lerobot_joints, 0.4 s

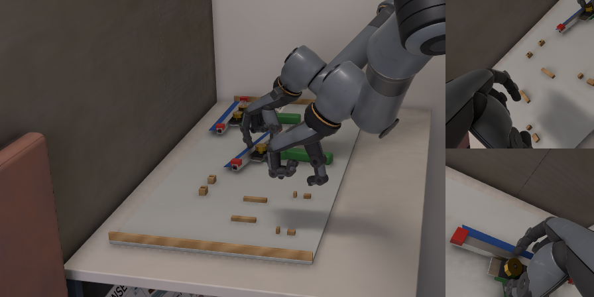R joints 78 60 -98 99 45 -60 101, 664 -210 45, 1 2 -100, 91 -41 0, 24, tips 17 18 123, 26 74 125, 6 44 68, -13 41 60. L joints 106 73 -126 134 36 -45 99, 513 119 101, -1 -1 -100, -98 18 1, 30, tips 18 -15 108, 27 -78 109, 6 -44 75, -13 -40 67. Torso joints 629. Camera 238 1329 650, 30 -88 -36, -95 -30 -5
{"right_j1.pos": 77.5, "right_j2.pos": 60.3, "right_j3.pos": -98.0, "right_j4.pos": 99.4, "right_j5.pos": 45.4, "right_j6.pos": -59.8, "right_j7.pos": 101.4, "right_grip.pos": 25, "right_thumb_x.pos": 17.1, "right_thumb_y.pos": 18.3, "right_thumb_z.pos": 123.4, "right_index_x.pos": 26.0, "right_index_y.pos": 74.0, "right_index_z.pos": 124.7, "right_middle_x.pos": 5.6, "right_middle_y.pos": 44.4, "right_middle_z.pos": 68.2, "right_ring_x.pos": -13.3, "right_ring_y.pos": 40.6, "right_ring_z.pos": 60.4, "left_j1.pos": 106.3, "left_j2.pos": 72.6, "left_j3.pos": -125.8, "left_j4.pos": 133.9, "left_j5.pos": 36.5, "left_j6.pos": -45.0, "left_j7.pos": 99.1, "left_grip.pos": 31, "left_thumb_x.pos": 17.7, "left_thumb_y.pos": -14.7, "left_thumb_z.pos": 108.0, "left_index_x.pos": 26.9, "left_index_y.pos": -78.4, "left_index_z.pos": 109.1, "left_middle_x.pos": 5.6, "left_middle_y.pos": -43.7, "left_middle_z.pos": 74.5, "left_ring_x.pos": -13.1, "left_ring_y.pos": -40.3, "left_ring_z.pos": 66.6, "t1.pos": 628.7}

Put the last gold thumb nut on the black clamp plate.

{"right_j1.pos": 79.2, "right_j2.pos": 64.0, "right_j3.pos": -97.7, "right_j4.pos": 102.2, "right_j5.pos": 47.0, "right_j6.pos": -59.5, "right_j7.pos": 99.0, "right_grip.pos": 25, "right_thumb_x.pos": 17.1, "right_thumb_y.pos": 18.2, "right_thumb_z.pos": 123.4, "right_index_x.pos": 26.4, "right_index_y.pos": 74.5, "right_index_z.pos": 124.7, "right_middle_x.pos": 5.6, "right_middle_y.pos": 43.5, "right_middle_z.pos": 74.5, "right_ring_x.pos": -13.3, "right_ring_y.pos": 40.3, "right_ring_z.pos": 65.8, "left_j1.pos": 106.3, "left_j2.pos": 72.6, "left_j3.pos": -125.8, "left_j4.pos": 134.0, "left_j5.pos": 36.4, "left_j6.pos": -45.1, "left_j7.pos": 99.2, "left_grip.pos": 31, "left_thumb_x.pos": 17.7, "left_thumb_y.pos": -14.3, "left_thumb_z.pos": 108.0, "left_index_x.pos": 26.8, "left_index_y.pos": -78.6, "left_index_z.pos": 109.2, "left_middle_x.pos": 5.6, "left_middle_y.pos": -43.7, "left_middle_z.pos": 74.6, "left_ring_x.pos": -13.2, "left_ring_y.pos": -40.5, "left_ring_z.pos": 66.4, "t1.pos": 629.1}
